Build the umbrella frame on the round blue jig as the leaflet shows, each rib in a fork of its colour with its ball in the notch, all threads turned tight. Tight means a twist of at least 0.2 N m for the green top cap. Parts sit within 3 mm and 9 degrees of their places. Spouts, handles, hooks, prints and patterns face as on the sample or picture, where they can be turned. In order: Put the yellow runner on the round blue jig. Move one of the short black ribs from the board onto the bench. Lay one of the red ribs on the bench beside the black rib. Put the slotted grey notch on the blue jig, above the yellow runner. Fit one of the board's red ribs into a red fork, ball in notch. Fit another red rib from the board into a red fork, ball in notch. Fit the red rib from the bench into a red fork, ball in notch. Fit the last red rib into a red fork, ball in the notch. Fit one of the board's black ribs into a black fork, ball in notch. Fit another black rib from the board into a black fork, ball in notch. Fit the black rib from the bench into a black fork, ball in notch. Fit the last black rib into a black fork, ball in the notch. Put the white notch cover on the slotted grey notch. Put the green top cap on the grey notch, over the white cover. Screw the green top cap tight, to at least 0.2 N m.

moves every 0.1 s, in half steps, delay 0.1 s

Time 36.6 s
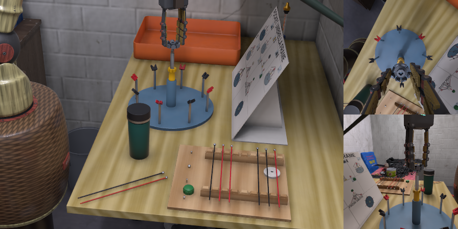C531 R506675663500600500589500546049e432553608

R497520500
R497520497
R497520497
R497512497
R497502497
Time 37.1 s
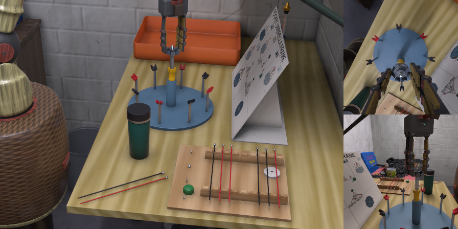C531 R506680663500600500589500546049e434555610

hold
hold
R497500497500498500513
hold
R497500497500500500500
hold
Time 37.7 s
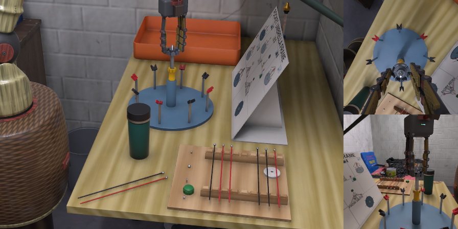C531 R506680663500600500588500547053e434555610

hold
hold
R497482497500500500460
R497458497500500500460
R504446482499502499460
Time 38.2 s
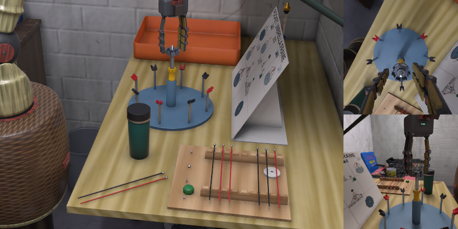C531 R506677663500600500588500547062e433554609

R514452455497506497500
R525478432494510497500
R534514415492512497460
R536540409490514496460
R538546408489516494465
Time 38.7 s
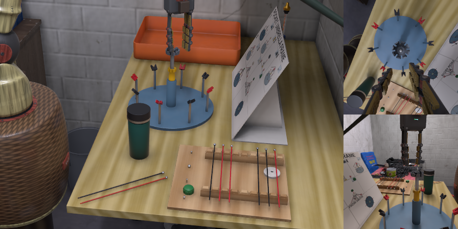C531 R513676645502600495592500539035e434552603

R536544409487518496500
R535544408486518494500
R535546408486520494500
R535546408486520494500
R535546408484520496500
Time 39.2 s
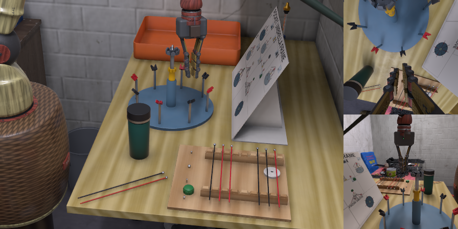C531 R524689621503598483598501522009e443558599

R538546408484522496500
R538546411484522496500
R536546409483520497500
R535548411483518497500
R536554412486518497500
